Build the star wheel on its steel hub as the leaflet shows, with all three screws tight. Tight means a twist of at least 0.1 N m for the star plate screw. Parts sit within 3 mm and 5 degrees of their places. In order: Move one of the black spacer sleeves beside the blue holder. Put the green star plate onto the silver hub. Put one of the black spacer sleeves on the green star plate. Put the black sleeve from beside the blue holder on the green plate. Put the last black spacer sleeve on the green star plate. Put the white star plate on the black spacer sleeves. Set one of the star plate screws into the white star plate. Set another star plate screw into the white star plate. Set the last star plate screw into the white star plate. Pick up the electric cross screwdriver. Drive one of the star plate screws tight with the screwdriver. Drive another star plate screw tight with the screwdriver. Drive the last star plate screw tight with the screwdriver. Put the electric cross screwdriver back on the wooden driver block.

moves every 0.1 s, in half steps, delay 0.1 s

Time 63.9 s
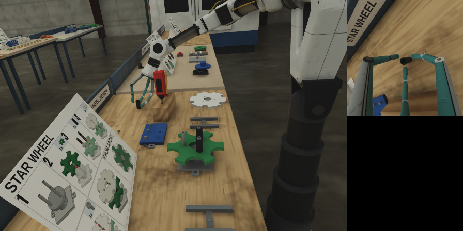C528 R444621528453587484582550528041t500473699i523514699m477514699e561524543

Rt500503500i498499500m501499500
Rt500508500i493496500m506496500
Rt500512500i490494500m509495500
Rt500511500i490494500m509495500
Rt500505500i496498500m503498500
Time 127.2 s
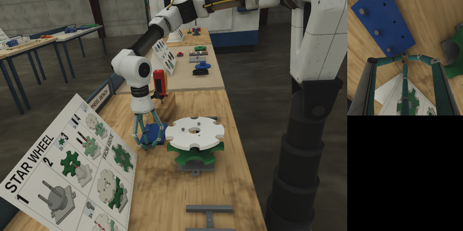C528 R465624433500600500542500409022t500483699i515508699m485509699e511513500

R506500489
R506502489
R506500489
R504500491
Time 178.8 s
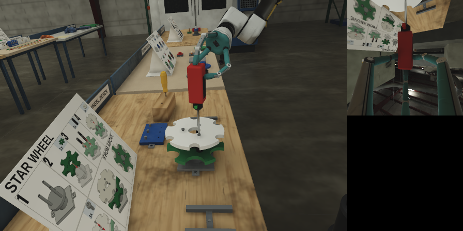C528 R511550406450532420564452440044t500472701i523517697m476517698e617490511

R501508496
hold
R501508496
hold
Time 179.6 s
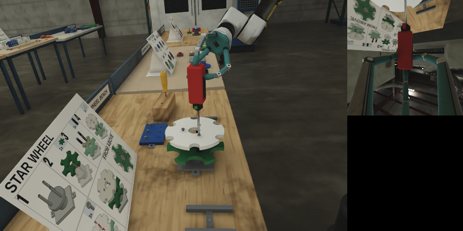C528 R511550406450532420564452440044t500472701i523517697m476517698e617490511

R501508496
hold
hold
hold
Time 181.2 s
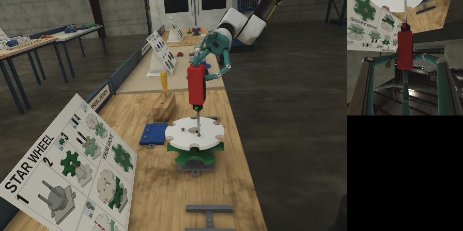C528 R511551406450532420564452441044t500472701i523517697m477517698e617490511

hold
hold
hold
Ri487490497m510491497
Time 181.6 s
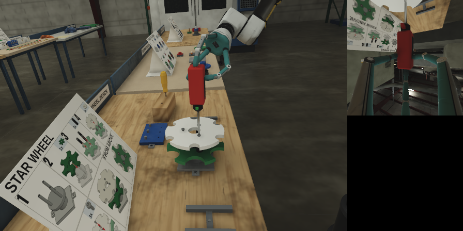C528 R511551406451532419565452441044t500471702i524515696m477516698e616490510

Rt500515496i486491497
Rt500515496m508491498
hold
R503504500
R503496500
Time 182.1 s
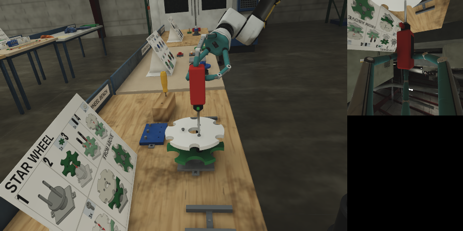C528 R511551406452532419566452442045t500470702i525516697m479516697e615489510

R501492498501502498500
R500492500501498498500
R499492502501492498500e483460489
R497492500501488498500e471456485
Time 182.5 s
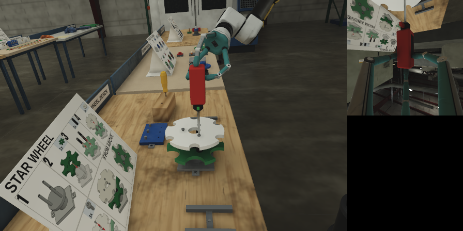C528 R511550406453532418567452443044t500470702i526515697m480515697e615487510

R497492500501486498500e469454484
R497492500502486501500e469462484
R498492499502488501500
R501490498502492501500
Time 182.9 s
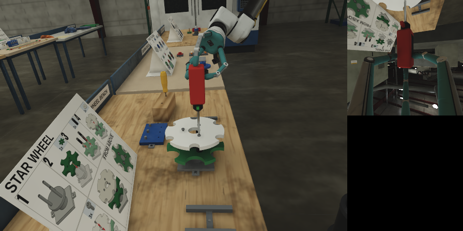C528 R511550406461533414571452449043t500470702i526515698m481514697e609480507

R502490497500496500500m505494499
R504492495500498500500t500513497i483491495m506495498
hold
R502498497
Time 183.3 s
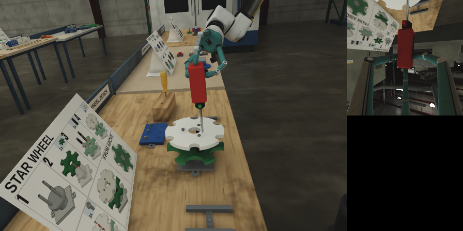C528 R511549406464533413573452451042t500472701i525516698m480514697e606477506

hold
hold
hold
hold
R502488497
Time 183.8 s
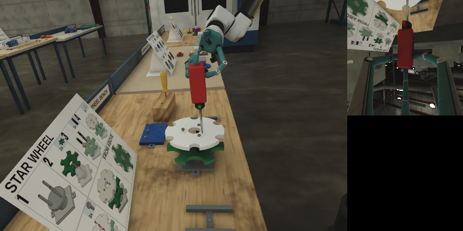C528 R511549406464533413573452451042t500472701i525516698m480514697e606477506

R502478497
R501470498
R498468499
R484476511500504500500
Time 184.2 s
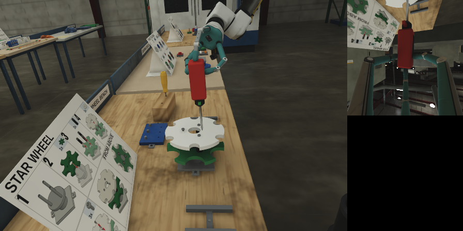C528 R511546406464533413573452451042t500472701i525516698m480514697e607475505

R469484521500506500500
R457492533500510500500
R453494535500510500500
R459498531500510500500
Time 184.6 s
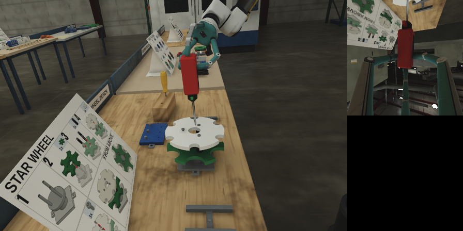C528 R505544411460533414571452448042t500472701i525516698m480514697e607473505

R469500524499508502500
R482500514
hold
R500496500502502501500
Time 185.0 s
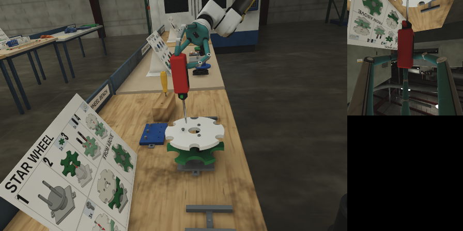C528 R499544415457533416569452446042t500472701i525516698m480514697e605474505

hold
hold
hold
hold
hold
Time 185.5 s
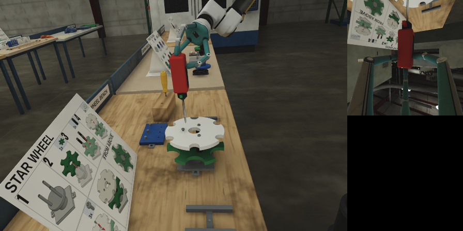C528 R499544416456533416569452445042t500472701i525516698m480514697e605474505

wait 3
R502496497496498505500
R504496498496498509500
R504498498496498509500
R504496498
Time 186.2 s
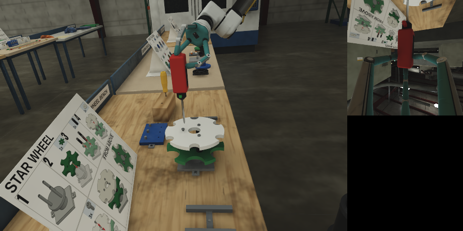C528 R499544416456530416570453446042t500472701i525516698m480514697e606476505

hold
hold
hold
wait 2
R501502496
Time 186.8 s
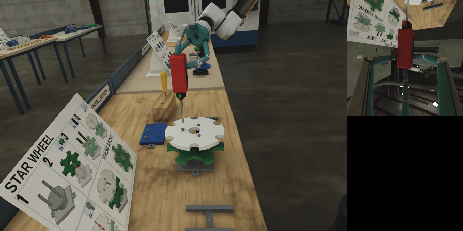C528 R499544416456529415571454447042t500472701i525516698m480514697e606478506

R498508496
R498514496
R500514497
R502510497
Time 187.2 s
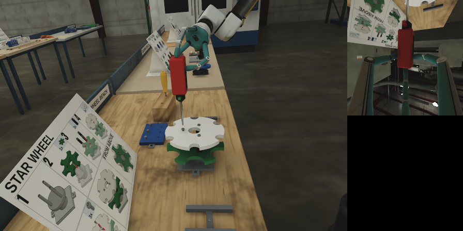C528 R499546416456529415571454447042t500472701i525516698m480514697e605478506

R502508497
R502504497
R502504497
R502504497
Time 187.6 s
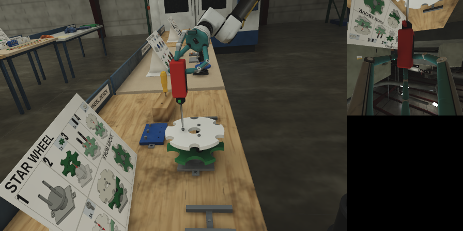C528 R499548416456529415571454447042t500472701i525516698m480514697e604480506

R502504497
hold
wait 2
R502502497
R502504497
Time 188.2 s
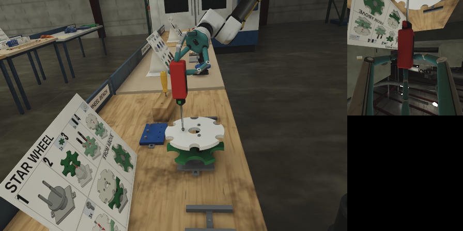C528 R499549416456529415571454447042t500472701i524517698m479514697e604480506

R502508497
R502510497
R502510497
R501510498
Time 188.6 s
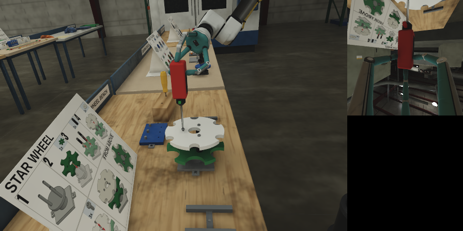C528 R499549415456529415572455447043t500473701i523518697m478515697e604481506

Rm510493497
Rt500510498
Ri487487496
hold
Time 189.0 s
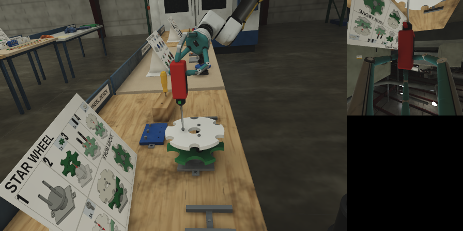C528 R499549415456528415572455447043t500473701i523519697m478516697e604481506

R502508497
hold
R502508497
hold
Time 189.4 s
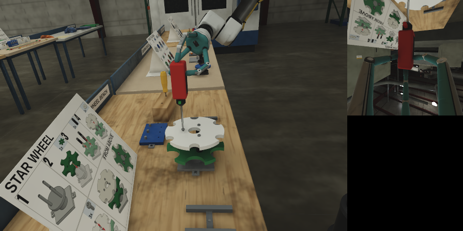C528 R499549415456528415572455447043t500473701i523518697m478516697e604481506

hold
hold
R501508498
hold
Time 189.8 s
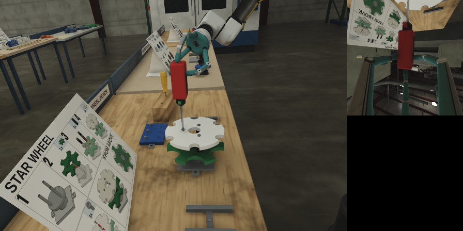C528 R499550415456528415572455447043t500473701i523518697m478516697e604481506

R502508497
R502508497
hold
hold
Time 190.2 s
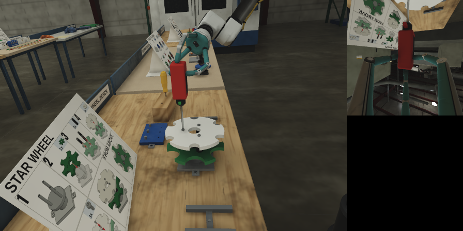C528 R499550415456528415572455447043t500473701i523518697m478516697e604482506

hold
R501508498
hold
hold
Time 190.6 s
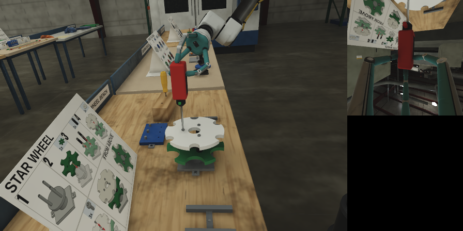C528 R499550415456528415572455447043t500473701i523518697m478516697e604482506

R502508497
hold
hold
hold
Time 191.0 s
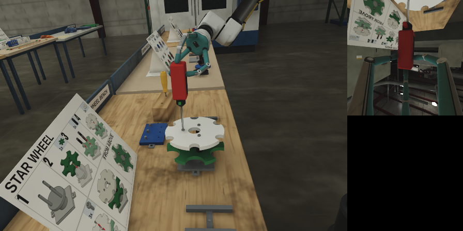C528 R499550415456528415572455447043t500473701i523518697m478516697e604482506

R501508498
hold
hold
hold
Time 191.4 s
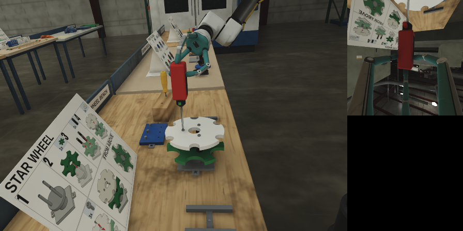C528 R499550415456528415572455447043t500473701i523518697m478516697e603482506

R502508497
hold
hold
hold
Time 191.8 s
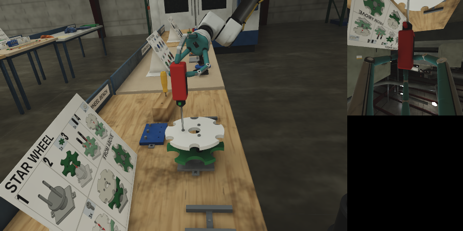C528 R499550415456528415572455447043t500473701i523518697m478516697e603482506

hold
hold
R501508498
hold
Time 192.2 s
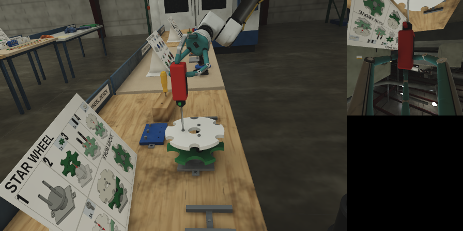C528 R499550415456528415572455447043t500473701i523518697m478516697e603482506

hold
hold
hold
R504506498
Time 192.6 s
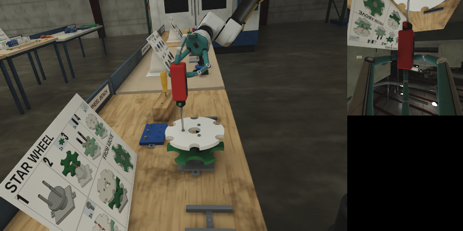C528 R499551415456528415572455447043t500473701i523518697m478515697e603482506

hold
hold
hold
hold
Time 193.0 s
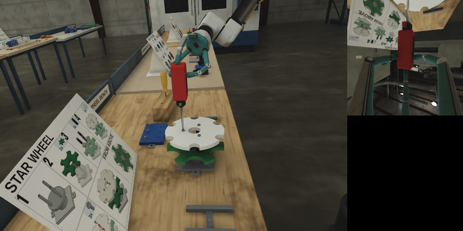C528 R499551415456528415572455448043t500472701i523518697m478515697e603482506

hold
hold
hold
Rm507494498
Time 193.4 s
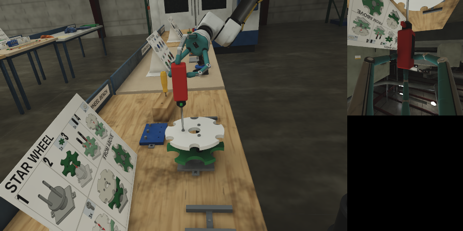C528 R499550415457528414573455449045t500470702i525518697m479515697e602481506

R502508501
R502502501
R502494501
R500492500501502498500
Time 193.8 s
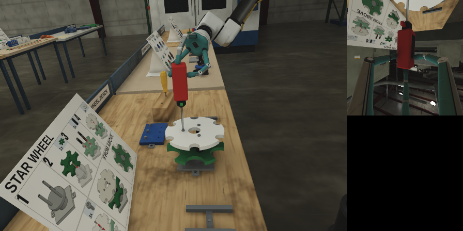C528 R499550415457528414573455449045t500470702i525518697m480515697e602481506

R500490500501496498500
R497492500500492500500
R497492500500488500500
R497492500500488500500m506495498
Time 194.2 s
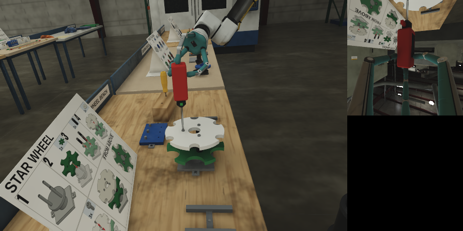C528 R499550415461529412575454452043t500470702i526517698m481513696e600479505

R498490499502486501500m509495497
R498490499502488501500m511494497
R500490497500492500500m511494497
R502492497500496500500
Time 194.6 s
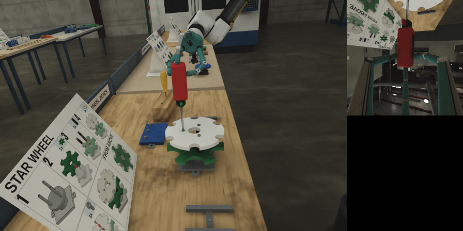C528 R498549416469529410578454458041t500471702i527516698m484512696e595476502

Ri482490495m509496497
hold
R502494497
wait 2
R501496498500496500500
R501496498500492500500
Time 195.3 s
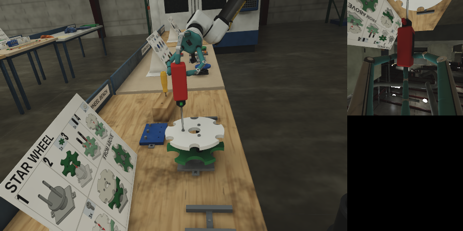C528 R498549415470529409579454459040t500471702i527515698m485511696e594476501

R500496497500490500500
R501496496
hold
hold
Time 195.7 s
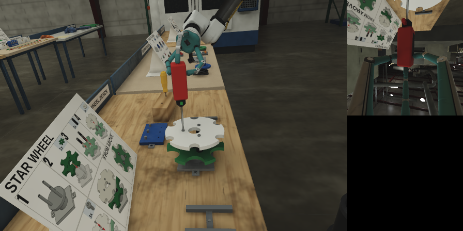C528 R498549415474529408581454463040t500472701i527516698m484512696e591475500

hold
hold
hold
R501498498500494500500
R501498498500492500500
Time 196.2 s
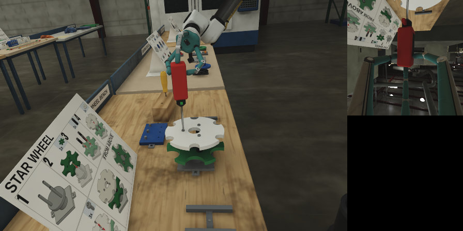C528 R498548415474529408581454463040t500472701i527516698m484512696e591475500

R500498497502490501500
R500496497
R501494498500496500500
hold
